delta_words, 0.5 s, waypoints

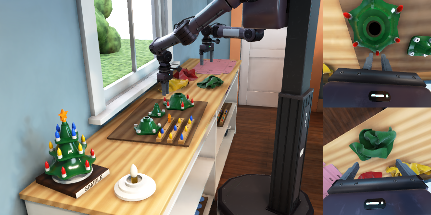R 288 462 2082, 0 100 0, -64 0 -77, 110. L 0 542 1680, 0 100 0, -46 0 -89, 24. Base. Camera 626, -1 35 94, 100 4 0

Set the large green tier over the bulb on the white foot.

R up 1 near 1 L right 61 up 41 near 19 tipaway 0 open 46 B500500500
